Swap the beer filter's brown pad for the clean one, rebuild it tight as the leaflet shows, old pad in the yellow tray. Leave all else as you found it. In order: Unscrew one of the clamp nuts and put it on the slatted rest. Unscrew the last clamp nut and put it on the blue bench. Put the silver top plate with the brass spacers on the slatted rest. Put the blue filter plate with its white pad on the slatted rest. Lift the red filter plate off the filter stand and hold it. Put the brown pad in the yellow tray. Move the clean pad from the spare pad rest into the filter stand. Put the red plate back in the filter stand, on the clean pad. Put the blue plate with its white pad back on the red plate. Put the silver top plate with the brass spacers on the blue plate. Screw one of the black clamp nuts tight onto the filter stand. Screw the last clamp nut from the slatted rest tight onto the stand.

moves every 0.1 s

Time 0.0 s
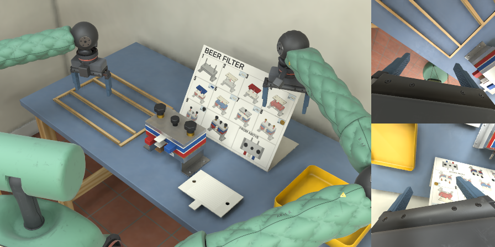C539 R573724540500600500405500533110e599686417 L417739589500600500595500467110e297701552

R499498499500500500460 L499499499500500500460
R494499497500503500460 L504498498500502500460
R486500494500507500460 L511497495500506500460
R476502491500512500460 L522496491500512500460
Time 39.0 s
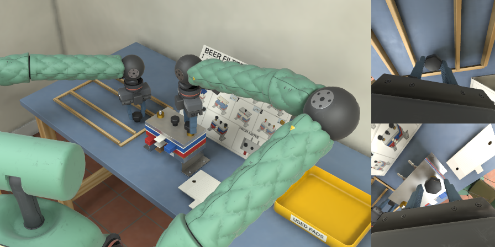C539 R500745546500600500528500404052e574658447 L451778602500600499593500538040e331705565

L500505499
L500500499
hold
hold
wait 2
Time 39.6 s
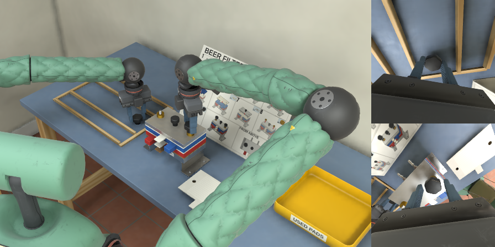C539 R500745546500600500528500404052e574658447 L451781602500600499593500538040e331706565

hold
R500499499
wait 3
R500498499500500500476 L499499499500500500510
L499499499500500500508
hold
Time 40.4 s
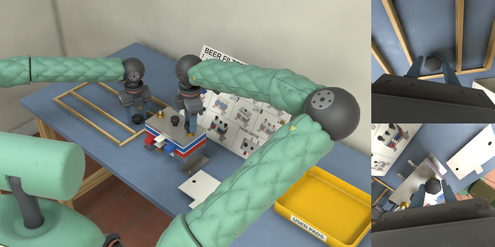C539 R501745546500600500528500404040e575658447 L451781602500600499593500538050e331706565

hold
R499498499500488500500 L500491499
R499498499500467500500e505515509 L500479499
R499498499500452500500 L500470498501501500500e505490499
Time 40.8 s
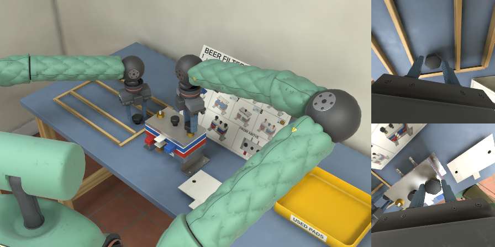C539 R501745546500600500548500412040e576660448 L451778602500600499593500538048e331705565

R499498499500447500500 L499466497500502500500e504487498
R499498499500447500500 L498469496500506500500
R499498499500445500500e509523510 L497475495500512500500
R499498499500446500500 L497479494500516500500
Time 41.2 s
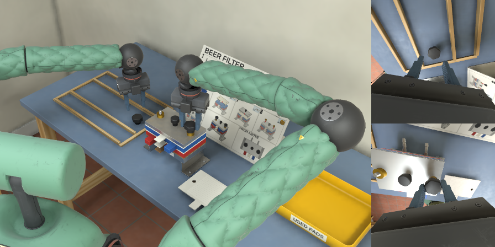C539 R500745546500600500596500473040e580668449 L450766601500600500596500529048e330699563

R499498499500447500500e507520509 L497477493500518500500
R500498499500446500500 L497474492500518500500
R500498499500445500500e506519509 L497474492500518500500
R500498499500445500500 L497475493500518500500
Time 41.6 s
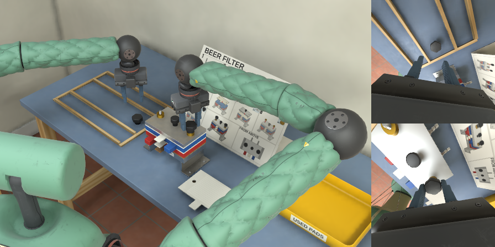C539 R500745546500600500587500550040e584676451 L449756598500600500600500503048e328696562

R500498499500446500500e504518509 L497474492500518500500
R500498499500447500500 L497475492500517500500
R500498499500445500500e503517508 L497473492500518500500e503494499
R500498499500446500500 L498476493500516500500e504494499
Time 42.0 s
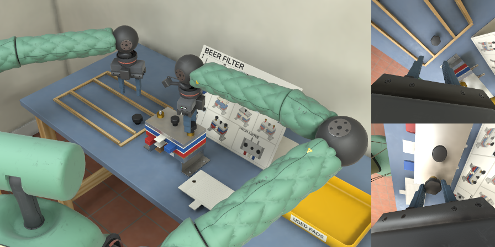C539 R500745546500600500525500597040e586682452 L448745595500600500597500476048e326693561

R500498499500446500500 L498480494500513500500
R500498499500447500500e503516508 L498487496500509500500
R500498499500447500500
R500498499500447500500e501514508
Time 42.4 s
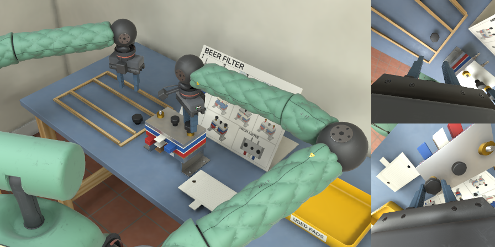C539 R500745545500600500449500586040e588688454 L448740594500600500593500463048e326691560

R500498499500446500500 L500499499
R500498499500446500500e501514507
R500498499500446500500
R500498499500446500500e500513508
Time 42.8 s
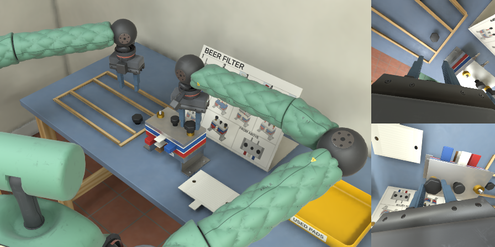C539 R500745545500600500403500523040e589693455 L448740594500600500593500463048e326691560

R500498499500446500500
R500498499500458500500
R500498499500480500500
R500499499500494500500
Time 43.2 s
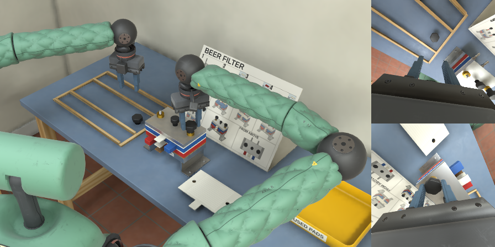C539 R500745545500600500406500466040e590697456 L448740594500600500593500463048e326691560

hold
hold
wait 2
L501498498
hold
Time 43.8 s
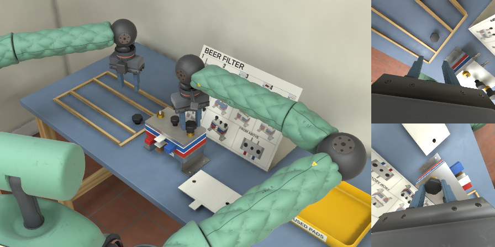C539 R500745545500600500406500465040e590697456 L448740594500600500593500463048e326691560

hold
hold
R500499499500501500510
R500499499500501500507
hold
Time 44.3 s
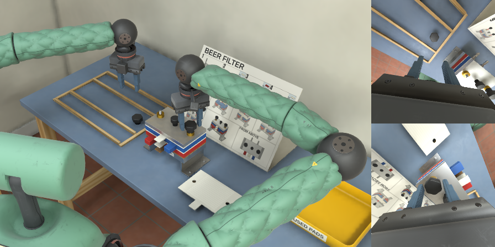C539 R501745545500600500406500466047e590697456 L448740594500600500593500463048e326691560

hold
R499498499500512500500e497496503 L499499499500512500500
R498498499500533500500 L499499499500532500500
R498498499500549500500e496491502 L499499499500535500500
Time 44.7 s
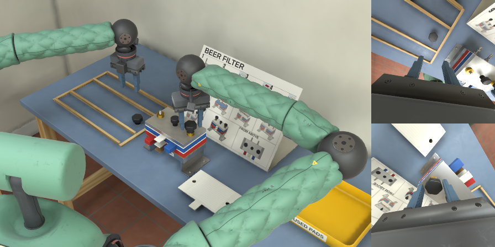C539 R501745545500600500401500486047e589695455 L448740594500600500583500445048e326693561

R499499499500555500500 L499499500500520500500
R500498499500555500500e496490501
R499498499500555500500
R499498499500554500500e495490503 L499498498
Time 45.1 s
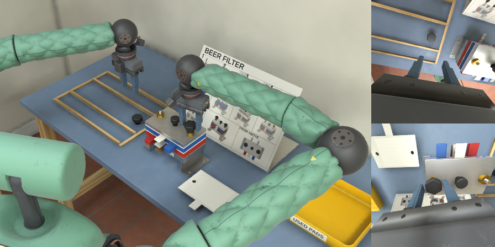C539 R501745545500600500421500562047e588690454 L448740594500600500572500431048e326694561

R499498499500555500500
R499499499500555500500e495490502
R499499499500555500500
R499498500500555500500e494488502
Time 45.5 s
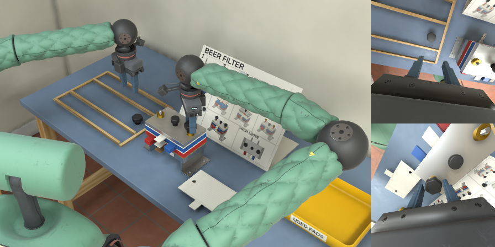C539 R501745545500600500491500600047e587685453 L448740594500600500572500431048e326694561

R499498500500555500500
R499498499500554500500e494488502
R500499499500554500500
R500498499500554500500e493487501
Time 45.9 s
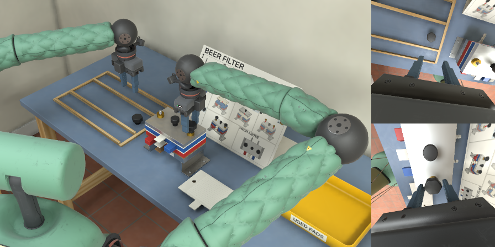C539 R501745545500600500565501576047e585679452 L448740594500600500572500431048e326694561

R499498499500555500500
R499498499500555499500
R499499499500555499500e491485503
R499498499500554500500
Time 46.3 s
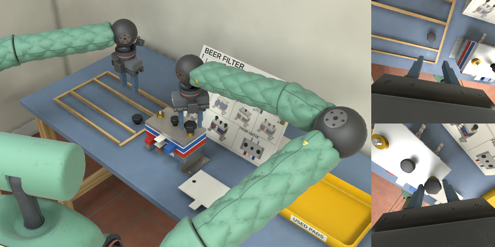C539 R501745545500600500599500515047e582672450 L448740594500600500572500431048e326694561

R499498499500555500500e490484502
R500498499500555500500
R499498499500555499500e488483502
R499499499500554499500
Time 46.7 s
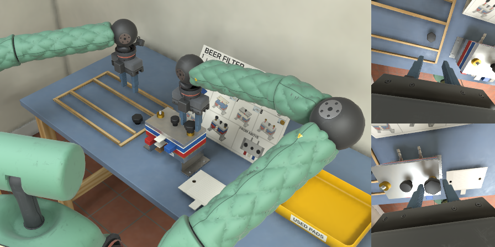C539 R501745545500600500573500432047e578664448 L448740594500600500572500431048e326694561

R499498499500555500500e486481503
R500498500501554500500
R499498499500554500500
R499499499500542500500e486486504
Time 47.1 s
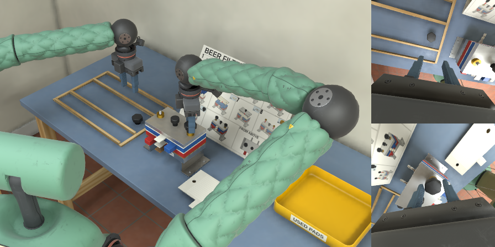C539 R501745545500600500501500400047e573655447 L448740594500600500572500431048e326694561

R500498499500520500500
R500498499500505500500
hold
hold
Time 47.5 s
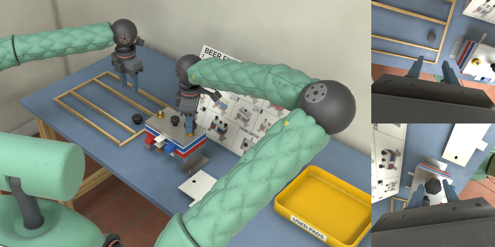C539 R501745545500600500483500402047e571653446 L448740594500600500572500431048e326694561

R499499499500500500482
hold
hold
hold
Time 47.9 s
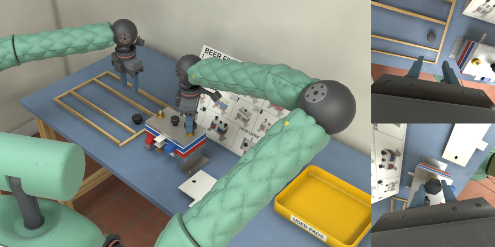C539 R501745545500600500482500402040e571653446 L448740594500600500572500431048e326694561

R500498499500488500500
R500498499500466500500
R500498499500451500500
R499498499500446500500e512523511
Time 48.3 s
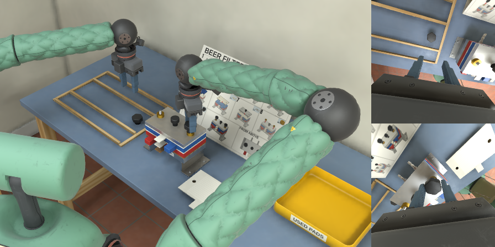C539 R501745546500600500534500406040e575658447 L448740594500600500572500431048e326694561

R499498499500446500500
R499498499500445500500
R500498498500446500500e509522509
R500498498500445500500
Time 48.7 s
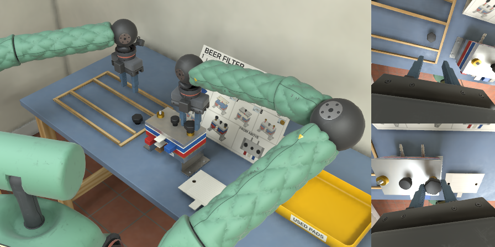C539 R501745546500600500591500460040e579667449 L448740594500600500572500431048e326694561

R500498498500446500500e507520509
R500498498500446500500
R500498498500445500500e506520509
R500498498500445500500
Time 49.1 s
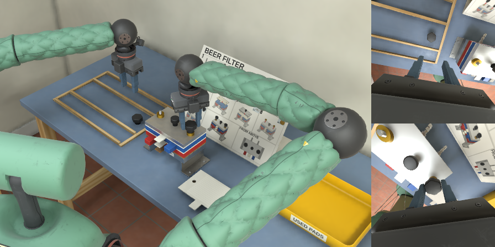C539 R500745546500600500596500528040e583674451 L448740594500600500572500431048e326694561

R500498498500446500500e505518509
R500498498500446500500
R500498498500445500500e504517508
R500498498500445500500
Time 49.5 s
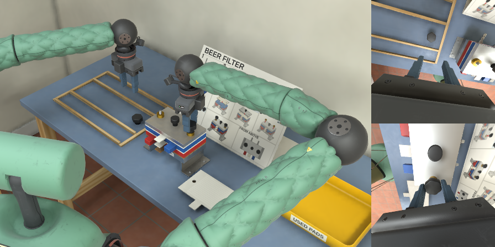C539 R500745546500600500538500593040e585681452 L448740594500600500572500431048e326694561

R501498498500446500500e503517508
R501498499500444500500
R501498499500445500500e502515508
R501498499500445500500
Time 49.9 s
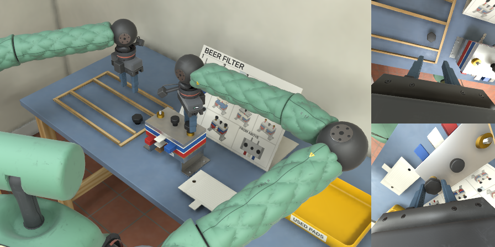C539 R500745545500600500459500591040e587687453 L448740594500600500572500431048e326694561

R501498499500445500500e501515508
R501498499500446500500
R500498499500445500500e501514508
R500498499500445500500
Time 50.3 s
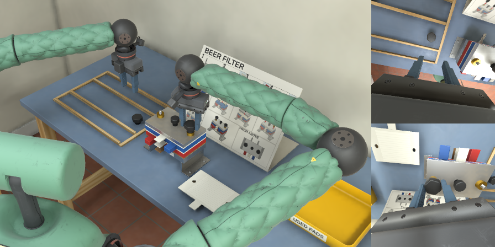C539 R500745545500600500410500543040e589692455 L448740594500600500572500431048e326694561

R500498499500445500500e500513508
R500498499500446500500
R500498499500458500500
R500498499500479500500
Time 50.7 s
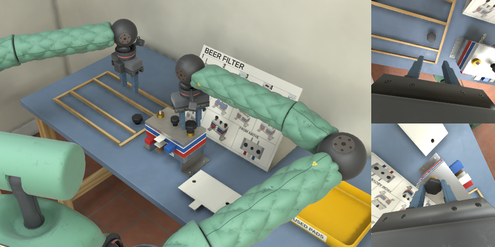C539 R501745545500600500405500467040e590697456 L448740594500600500572500431048e326694561

hold
R500498499500499500500
hold
hold
R500498499500501500510
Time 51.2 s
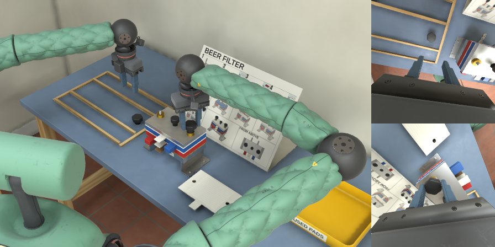C539 R501745545500600500406500465040e590698456 L448740594500600500572500431048e326694561

R500498499500501500507
hold
hold
R499499499500512500500e497496503
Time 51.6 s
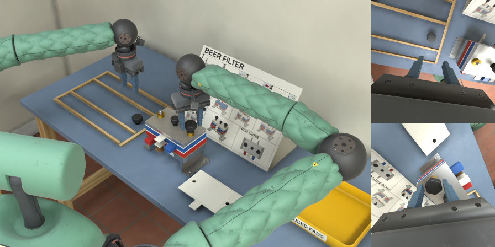C539 R501744545500600500405500467047e590697456 L448740594500600500572500431048e326694561

R499499499500534500500
R499498499500549500500
R499499499500555500500e495491503
R499499500500554500500
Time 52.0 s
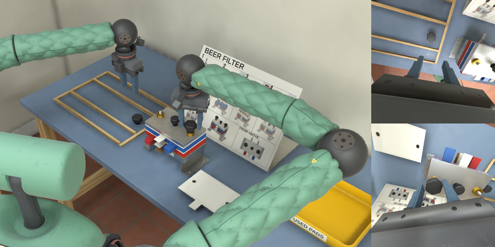C539 R501745545500600500404500527047e589693455 L448740594500600500572500431048e326694561

R499498499500554500500e495489502
R499498499500554500500
R499498499500555500500e495489502
R499499499500555500500
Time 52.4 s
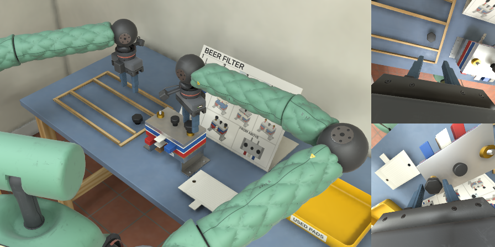C539 R501745545500600500452500588047e588688454 L448740594500600500572500431048e326694561

R499498499500555500500e494489502
R499499499500555500500
R499498500500554500500e494489502
R499498499500554500500
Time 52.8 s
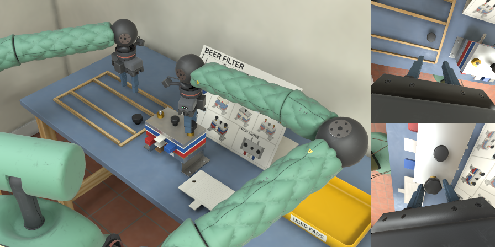C539 R501745545500600500540500592047e586682452 L448740594500600500572500431048e326694561

R499498499500554500500e494488502
R499498499500554500500
R500498499500555499500e492486502
R500499499500556499500
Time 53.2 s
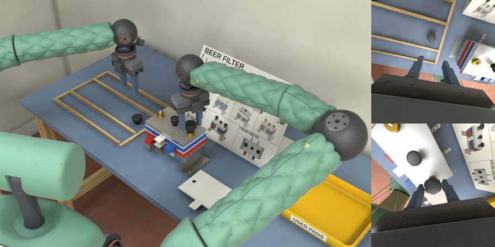C539 R501745545500600500594500535047e584676451 L448740594500600500572500431048e326694561

R499498499500555500500e491485502
R499498499501555500500
R499498499500554500500
R499498499500555500500e489484503
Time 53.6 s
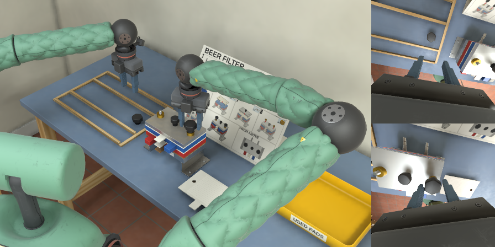C539 R501745545499600500590501457047e581669449 L448740594500600500572500431048e326694561

R499499500500554500500
R499498500500555499500e486481503
R500498499500556500500
R500498499500554500500e486482502
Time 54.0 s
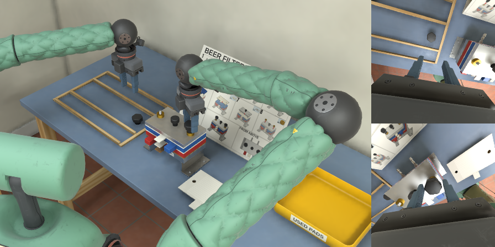C539 R501745546500600500540500408047e576660447 L448740594500600500572500431048e326694561

R499498499500554500500
R499498499500543499500
R499499499500521500500
R500499499
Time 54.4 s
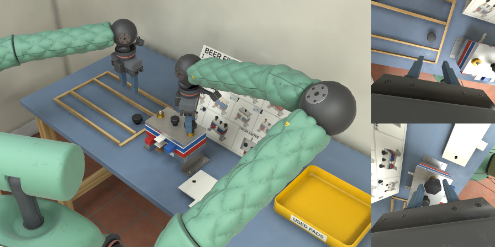C539 R500745545500600500482500402047e571653446 L448740594500600500572500431048e326694561

hold
hold
R499499499500500499482
hold
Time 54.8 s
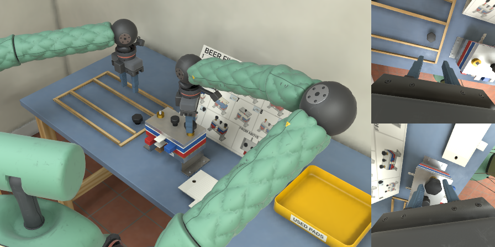C539 R501745545500600500482500402040e571653446 L448740594500600500572500431048e326694561

R499498499
hold
R499498499500487500500
R499498499500466500500e508517509
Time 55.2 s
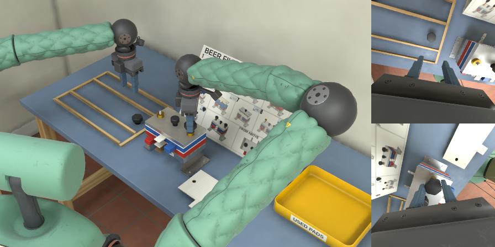C539 R501745545500600500496500400040e572654447 L448740594500600500572500431048e326694561

R499498499500451500500
R499498499500446500500e512524511
R499498499500444501500
R499498498500446500500e510523510
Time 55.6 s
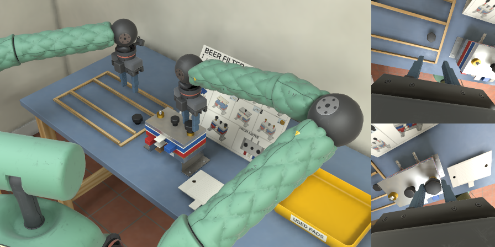C539 R501745546500600500568500427040e577663448 L448740594500600500572500431048e326694561

R499498498500445500500
R499498498499445500500e508522510
R499498498499445500500
R500498498499446500500e506519510
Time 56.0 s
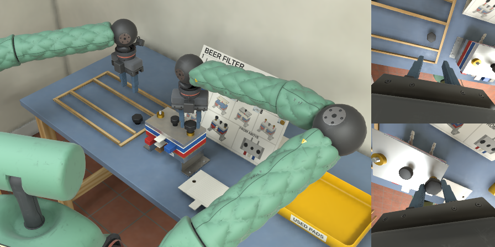C539 R500745546500600500600500498040e582671450 L448740594500600500572500431048e326694561

R500498498499446500500
R500498498499446500500e505519510
R500498498500445500500
R500498498500445500500e504518509
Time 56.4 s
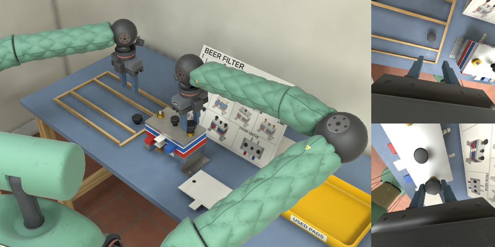C539 R500744546500600500571500571040e585678451 L448740594500600500572500431048e326694561

R501498498500445500500
R501498498500445500500e503516508
R501498498500446499500
R501498498500445499500
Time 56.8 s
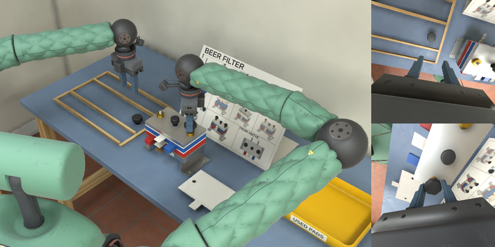C539 R500744545500600500498500600040e587684453 L448740594500600500572500431048e326694561

R501498499500445500500e502516509
R501498499500446500500
R501498499500446499500e501514508
R501498499500445499500
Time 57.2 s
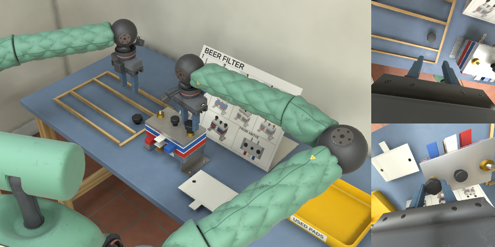C539 R500744545500600500427500568040e588690454 L448740594500600500572500431048e326694561

R501498499500445500500e500513508
R501498499500445500500
R501498499500446500500e500513508
R500498500500446500500
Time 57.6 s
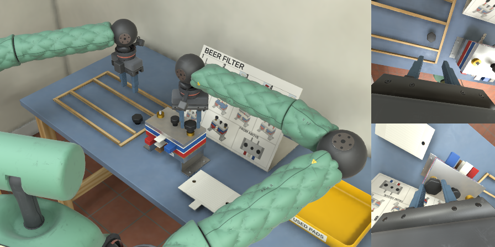C539 R500744545500600500400500504040e589695455 L448740594500600500572500431048e326694561

R500498500500457500500
R500498500501479500500
hold
R500498499500500500500
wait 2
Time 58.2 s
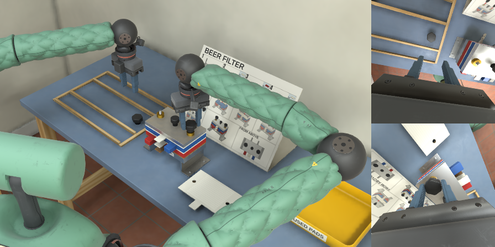C539 R501744545500600500406500465040e590698456 L448740594500600500572500431048e326694561

R500498500500500500510
R500498500500500500507
hold
hold
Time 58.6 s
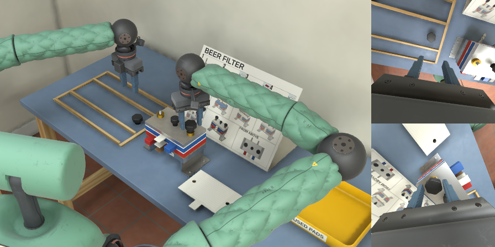C539 R501744545500600500406500465047e590698456 L448740594500600500572500431048e326694561

R499499499500513500500e497496503
R499499499500534500500
R499498499500549500500
R499498499500553500500e496491502
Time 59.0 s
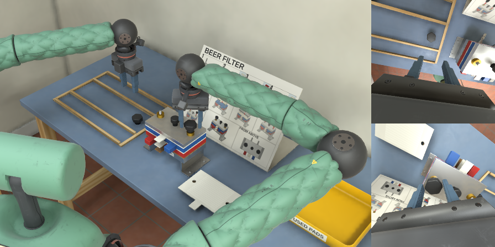C539 R501744545500600500401500516047e589695455 L448740594500600500572500431048e326694561

R499498499500554500500
R499498499500556499500e496489501
R499499499500556500500
R499498499500554500500e495490502
